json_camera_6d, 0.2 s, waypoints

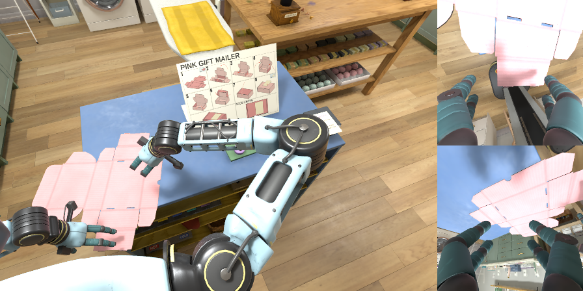R -235 44 751, -53 29 80, -38 76 -52, 60, tips 19 -38 131, 19 38 131, -19 38 131, -19 -38 131. L -386 294 723, 18 50 85, 98 -20 -9, 109, tips 19 62 131, 19 -63 131, -19 -64 131, -19 64 130. Base. Camera 1627, 2 -56 -83
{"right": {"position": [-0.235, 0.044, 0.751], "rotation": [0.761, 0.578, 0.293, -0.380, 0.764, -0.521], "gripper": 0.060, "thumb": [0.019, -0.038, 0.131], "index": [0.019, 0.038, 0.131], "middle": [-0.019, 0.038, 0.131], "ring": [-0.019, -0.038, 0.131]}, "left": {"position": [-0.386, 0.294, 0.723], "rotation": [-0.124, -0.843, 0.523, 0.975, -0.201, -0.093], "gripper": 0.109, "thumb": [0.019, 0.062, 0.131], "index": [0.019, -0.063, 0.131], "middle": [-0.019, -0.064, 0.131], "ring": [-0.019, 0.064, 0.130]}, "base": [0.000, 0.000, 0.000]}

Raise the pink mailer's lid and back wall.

{"right": {"position": [-0.264, 0.059, 0.770], "rotation": [0.708, 0.602, 0.369, -0.380, 0.765, -0.520], "gripper": 0.060, "thumb": [0.019, -0.038, 0.131], "index": [0.019, 0.038, 0.131], "middle": [-0.019, 0.038, 0.131], "ring": [-0.019, -0.038, 0.131]}, "left": {"position": [-0.454, 0.296, 0.695], "rotation": [-0.241, -0.843, 0.481, 0.867, -0.410, -0.285], "gripper": 0.086, "thumb": [0.019, 0.049, 0.131], "index": [0.019, -0.050, 0.131], "middle": [-0.019, -0.051, 0.131], "ring": [-0.019, 0.050, 0.131]}, "base": [0.000, 0.000, 0.000]}
